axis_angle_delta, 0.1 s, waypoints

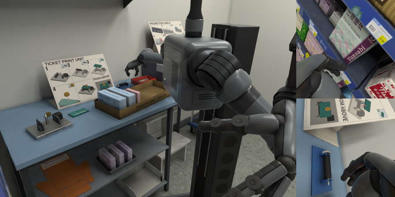R 194 -776 101, -3 -44 -90, 97 -23 8, 36, tips 17 21 124, 26 73 125, 6 72 124, -13 41 66. L 225 536 349, 87 -28 -40, -11 -91 41, 96, tips 17 13 122, 29 -106 123, 6 -107 125, -18 -107 121. Camera 367 745 542, -18 -90 -39, -98 19 0

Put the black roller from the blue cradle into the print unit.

right position: 1.5 1.0 0.0; rotation: -0.07 0.46 0.89 10.0; gripper: 3.6; thumb: 0.0 0.0 0.0; index: 0.0 0.0 -0.1; middle: 0.0 0.0 0.0; ring: 0.0 0.0 0.0
left position: 0.1 0.0 0.0; rotation: 0.00 0.01 -1.00 0.5
